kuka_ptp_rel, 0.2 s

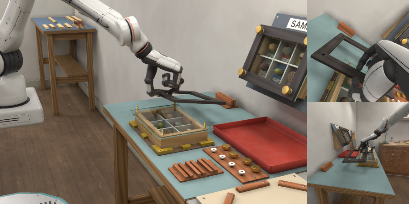R joints 47 24 94 32 47 -86, 592 -395 110, 6 0 -100, 100 -5 6, 13, tips 27 42 154, 28 89 157, 9 64 89, -15 61 79, -31 60 72. Torso joints 469. Base. Camera 44 -1599 555, 36 87 -33, 92 -38 1

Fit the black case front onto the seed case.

PTP_REL {A1 3.12, A2 0.05, A3 0.04, A4 0.21, A5 2.24, A6 -3.69}
GRIP(0.0)
SET_index({index_x 0.2, index_y -0.9, index_z -1.1})
